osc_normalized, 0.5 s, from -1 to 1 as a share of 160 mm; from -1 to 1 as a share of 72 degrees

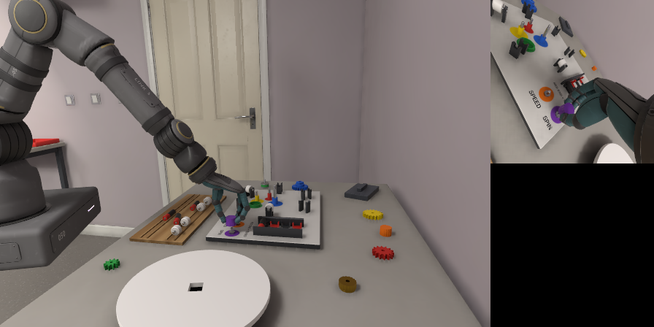R 527 -17 51, 0 1 -100, 100 1 0, 16, tips 13 24 104, 20 53 105, 5 53 105. Base. Camera 502 -658 319, 10 97 -22, 99 -11 -5

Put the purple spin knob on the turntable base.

[0.003, -0.001, -0.059, 0.003, 0.000, 0.000, 0.96, 0.000, 0.000, 0.000, 0.000, 0.000, 0.000, 0.000, 0.000, 0.000, 0.000, 0.000, 0.000]
